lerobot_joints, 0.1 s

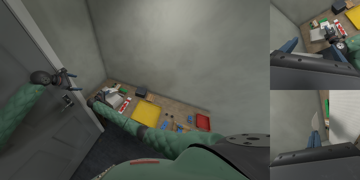R joints 26 -9 -48 76 -62 -91 -7, 818 112 174, 74 -62 -25, -17 19 -97, 0. L joints 25 52 -20 119 -113 68 -40, 748 301 398, 52 -50 -69, -85 -31 -41, 110. Torso joints 905. Base. Head -13 46. Camera 142 -11 865, 67 -16 -72, -22 -97 1
{"right_j1.pos": 25.8, "right_j2.pos": -8.5, "right_j3.pos": -47.9, "right_j4.pos": 75.9, "right_j5.pos": -62.1, "right_j6.pos": -91.3, "right_j7.pos": -6.6, "right_grip.pos": 0, "left_j1.pos": 25.3, "left_j2.pos": 52.3, "left_j3.pos": -20.1, "left_j4.pos": 119.4, "left_j5.pos": -112.7, "left_j6.pos": 67.8, "left_j7.pos": -40.3, "left_grip.pos": 100, "t1.pos": 905.3, "forward.pos": 0.0, "left.pos": 0.0, "turn_left.pos": 0.0, "pan.pos": -13.0, "tilt.pos": 46.1}

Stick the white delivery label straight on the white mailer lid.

{"right_j1.pos": 29.1, "right_j2.pos": -10.2, "right_j3.pos": -53.3, "right_j4.pos": 67.7, "right_j5.pos": -61.8, "right_j6.pos": -93.3, "right_j7.pos": -0.1, "right_grip.pos": 0, "left_j1.pos": 25.3, "left_j2.pos": 52.3, "left_j3.pos": -20.1, "left_j4.pos": 119.5, "left_j5.pos": -112.7, "left_j6.pos": 67.9, "left_j7.pos": -40.2, "left_grip.pos": 100, "t1.pos": 904.7, "forward.pos": 0.0, "left.pos": 0.0, "turn_left.pos": 0.0, "pan.pos": -13.0, "tilt.pos": 46.1}
